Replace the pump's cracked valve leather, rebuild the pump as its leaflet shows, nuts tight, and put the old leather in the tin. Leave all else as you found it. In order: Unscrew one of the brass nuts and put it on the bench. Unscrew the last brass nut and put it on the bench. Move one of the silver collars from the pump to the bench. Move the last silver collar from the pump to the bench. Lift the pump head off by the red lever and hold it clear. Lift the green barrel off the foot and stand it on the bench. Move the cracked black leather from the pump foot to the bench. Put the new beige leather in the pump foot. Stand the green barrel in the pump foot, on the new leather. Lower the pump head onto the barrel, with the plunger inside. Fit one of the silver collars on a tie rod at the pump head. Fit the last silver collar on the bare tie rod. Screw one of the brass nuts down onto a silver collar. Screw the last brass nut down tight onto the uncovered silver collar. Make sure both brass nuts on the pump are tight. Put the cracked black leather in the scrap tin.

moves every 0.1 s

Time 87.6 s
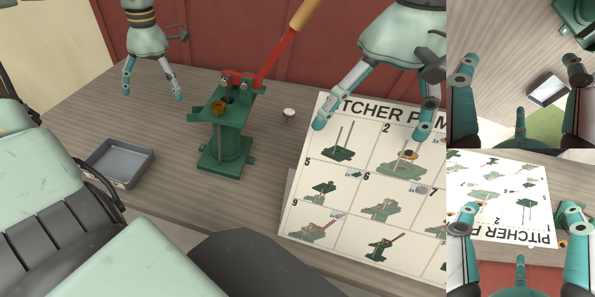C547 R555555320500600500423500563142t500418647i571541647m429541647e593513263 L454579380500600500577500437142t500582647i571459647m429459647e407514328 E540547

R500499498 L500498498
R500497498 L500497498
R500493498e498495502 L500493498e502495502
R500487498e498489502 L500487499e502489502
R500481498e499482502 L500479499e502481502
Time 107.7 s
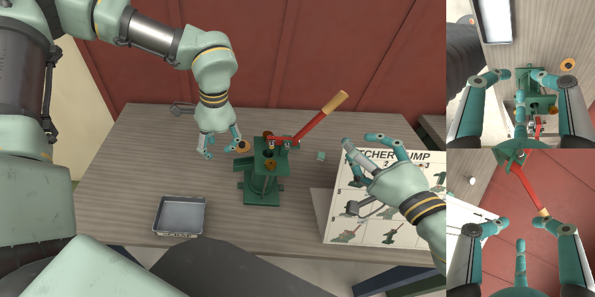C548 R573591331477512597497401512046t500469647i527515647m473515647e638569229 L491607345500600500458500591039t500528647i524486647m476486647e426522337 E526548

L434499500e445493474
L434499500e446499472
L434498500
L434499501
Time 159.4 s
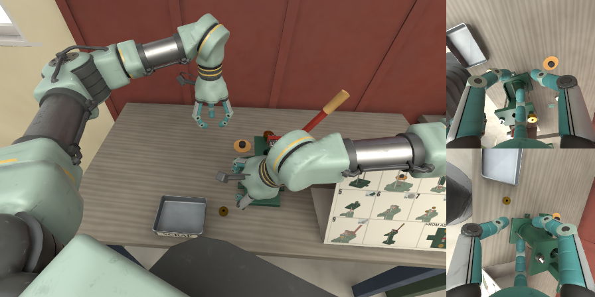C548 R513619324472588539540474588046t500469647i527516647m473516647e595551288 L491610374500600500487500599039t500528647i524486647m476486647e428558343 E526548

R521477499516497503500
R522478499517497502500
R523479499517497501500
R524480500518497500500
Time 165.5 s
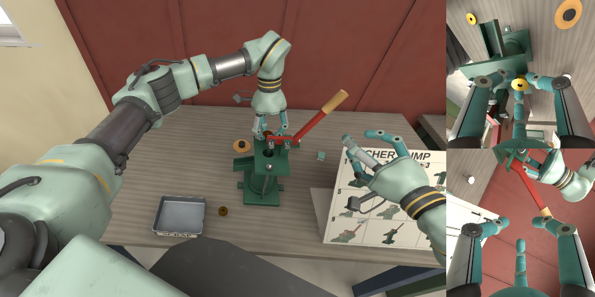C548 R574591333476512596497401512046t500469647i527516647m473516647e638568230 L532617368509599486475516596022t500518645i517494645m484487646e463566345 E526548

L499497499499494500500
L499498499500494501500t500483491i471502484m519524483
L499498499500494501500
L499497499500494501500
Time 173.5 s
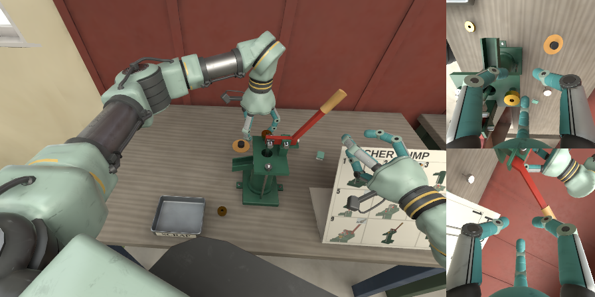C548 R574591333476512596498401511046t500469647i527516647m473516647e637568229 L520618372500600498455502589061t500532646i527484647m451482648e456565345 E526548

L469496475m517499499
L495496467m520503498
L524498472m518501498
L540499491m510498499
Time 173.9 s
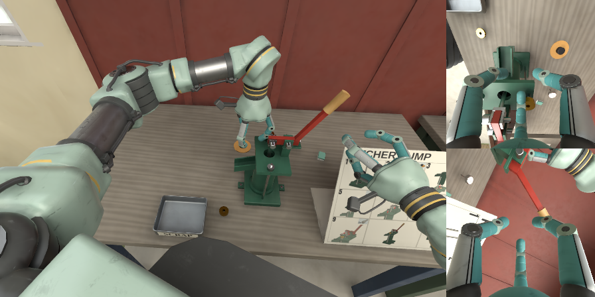C548 R574590333476511596497401511046t500469647i527516647m473516647e639568230 L519617364501600498454502589049t500532646i528484647m471485647e452566346 E526548

L540499508i499501500m504499499
L529499515500504501500t500499500m498500501
L518498513501511500500t500493498i491506497m503507499
L510496507502516500500t500485495i482511492m512515494
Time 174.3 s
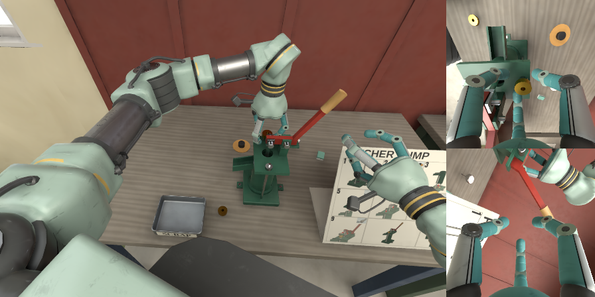C548 R574591334476511596497401511046t500469647i527516647m473516647e637568230 L530617367500600498461502592039t500528646i523487645m480482646e462564346 E526548

L506496502502519499500t500479492i475515487m522520487
L504495501502515499500m520518487
L502495502502510499500t500508504i512493506m493500502
Lt500510505i514491507m490499503
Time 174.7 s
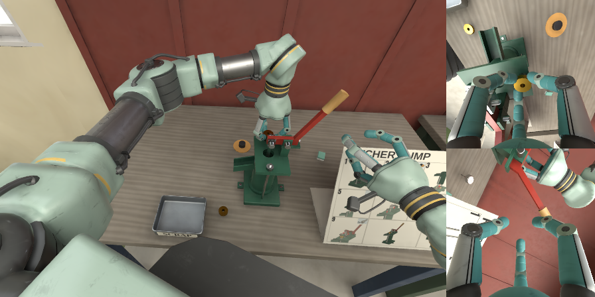C548 R574591333476511596497401511046t500469647i527516647m473516647e638568230 L532617367500600499476501597023t500521644i514493642m484485644e465563346 E526548

L501495502t500510504i516489507m489499503
Lt500504502i507495503m492501502
Lt500499500i500500499m499501500
Lt500498499
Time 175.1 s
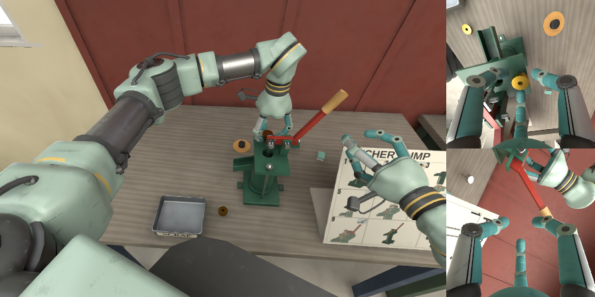C548 R574591333476511596497401511046t500469647i527516647m473516647e638568230 L532616367500600500478500597043t500529648i526485647m474486647e465562346 E526548

hold
L498499499500497500500t500503500i502499500m498498500
L499499499499493500500t500504500
L499500499499489500500
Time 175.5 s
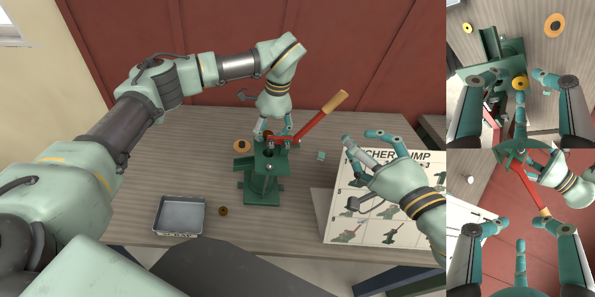C548 R574591333476511596497401511046t500469647i527516647m473516647e638568230 L532616367500600500473500596046t500531647i527485647m473484647e465562346 E526548

L498501499499487500500
L497502499499486500500
L496503499499486500500
L489502505499489500500
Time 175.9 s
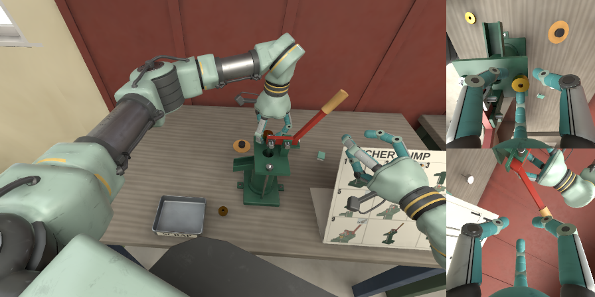C548 R574591333476511596497401511046t500469647i527516647m473516647e638568230 L531617367500600498458501591047t500532647i527484647m472484647e465564345 E526548

L479501513e489504501
L465499516e475504502
L454499513
L456500496m506504498
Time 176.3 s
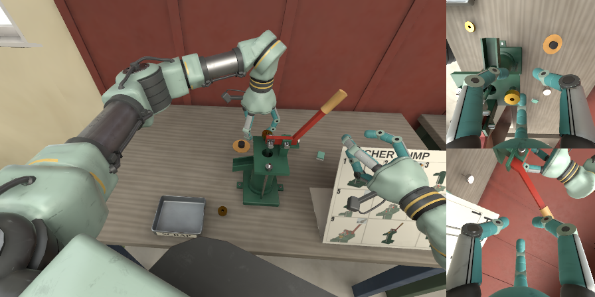C548 R574591333476511596497401511046t500469647i527516647m473516647e637568230 L520617372500600498455501589052t500532647i527484647m464483648e457565346 E526548

L468500475m512503498
L497498466m509501498
L524499473m507498499
L539498492m501499500
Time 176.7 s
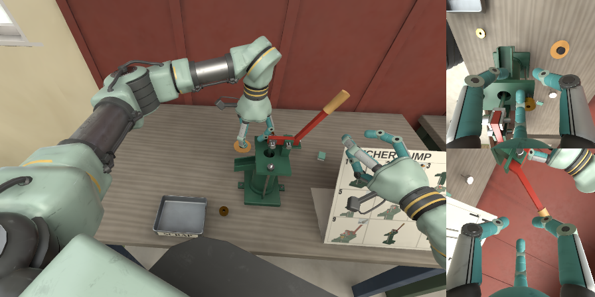C548 R574590333476511596497401511046t500469647i527516647m473516647e639568230 L521617364500600498455502589044t500532647i527484647m478485645e452567346 E526548

L538498508m498499501
L522499520m491499502
L502499526m490499502
L479498525m490505501
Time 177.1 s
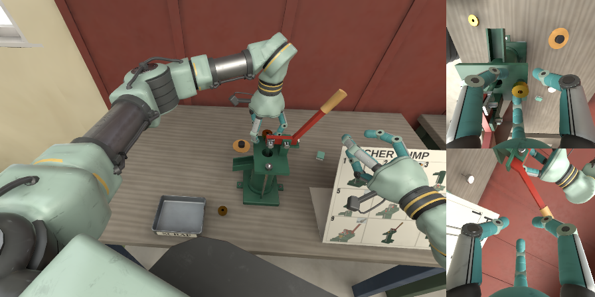C548 R574591334476511596497401511046t500469647i527516647m473516647e637568230 L527617369500600498456502590052t500532647i527484647m471475647e461565346 E526548

L459499517m495509500
L456499499m503510499
L467499476m511510498
L496498467m510506498
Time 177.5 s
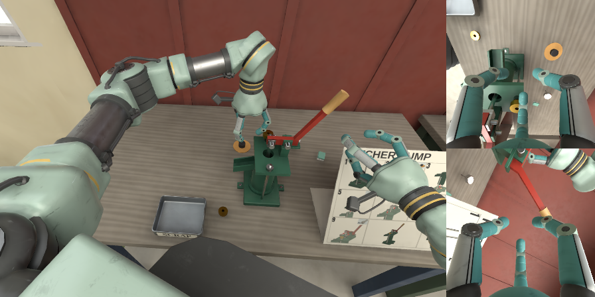C549 R574591333476512596497401511046t500469647i527516647m473516647e638568229 L516617369500600498455502589050t500532647i527484647m466487647e450565345 E526548

L524498473m507504499
L539499492m504500500
L539500508t500498500i499501500m503496501
L530500515501504500500t500496499i496502499m498496502
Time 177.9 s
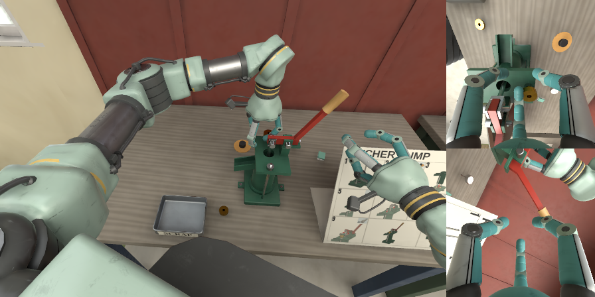C548 R574590334476511596497401511046t500469647i527516647m473516647e638568231 L527616365500600497455502590039t500531647i527485647m486485643e458565347 E526548

L519499514502510500500t500489496i487507495m501505499
L511497509502516500500t500482493i478513490m511515493
L506496504502518500500t500481492i477514487m517520488
L503496503502515499500t500506503i508496504m490499503
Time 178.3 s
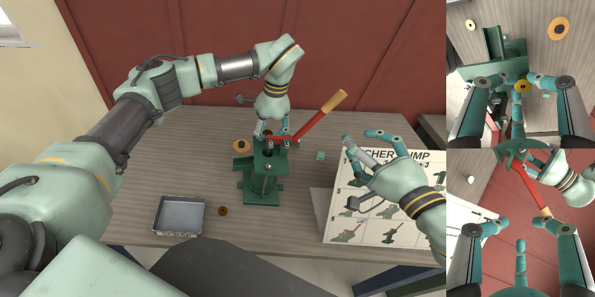C548 R574591334476511596497401511046t500469647i527516647m473516647e638568230 L531617367499600498472501596020t500520643i512494641m489484643e464563346 E526548

L502495502502510499500t500509504i513492506m486499504
Lt500510504i515490507m484499504
Lt500505502i507495503m487504502
Lt500499500i501499500m497503500
